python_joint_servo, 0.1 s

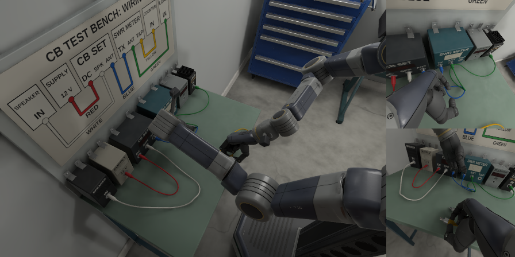R joints 39 40 -114 104 -2 -61 103, 396 46 882, 3 45 -89, 100 -6 0, 0, tips 18 35 106, 19 57 108, 6 44 67, -10 40 59, -21 40 54. L joints 0 44 -7 58 34 -86 25, 579 35 950, -43 -58 -69, -88 8 47, 11, tips 17 -28 106, 18 -66 108, 6 -44 74, -10 -40 66, -22 -39 60. Torso joints 670. Base. Camera 326 457 1602, 29 -53 -80, -88 -47 -1
right.servo_j([0.679, 0.703, -1.987, 1.815, -0.041, -1.059, 1.795])
right.gripper.move(0.000)
right.move_thumb(0.018, 0.035, 0.106)
right.move_index(0.019, 0.057, 0.108)
right.move_middle(0.006, 0.044, 0.067)
right.move_ring(-0.010, 0.040, 0.059)
right.move_little(-0.021, 0.040, 0.054)
left.servo_j([-0.006, 0.763, -0.124, 1.019, 0.597, -1.500, 0.428])
left.gripper.move(0.011)
left.move_thumb(0.017, -0.028, 0.106)
left.move_index(0.018, -0.066, 0.108)
left.move_middle(0.006, -0.044, 0.074)
left.move_ring(-0.010, -0.040, 0.066)
left.move_little(-0.022, -0.039, 0.060)
torso.move(0.670)
base.move(0.000, 0.000, 0.000)

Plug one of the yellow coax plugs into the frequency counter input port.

right.servo_j([0.676, 0.710, -1.974, 1.834, -0.027, -1.078, 1.784])
right.move_thumb(0.021, 0.057, 0.091)
right.move_index(0.024, 0.036, 0.092)
right.move_middle(0.006, 0.044, 0.065)
right.move_ring(-0.010, 0.041, 0.057)
right.move_little(-0.021, 0.040, 0.052)
left.servo_j([-0.006, 0.763, -0.124, 1.021, 0.597, -1.501, 0.429])
left.move_ring(-0.010, -0.040, 0.065)
left.move_little(-0.021, -0.039, 0.060)
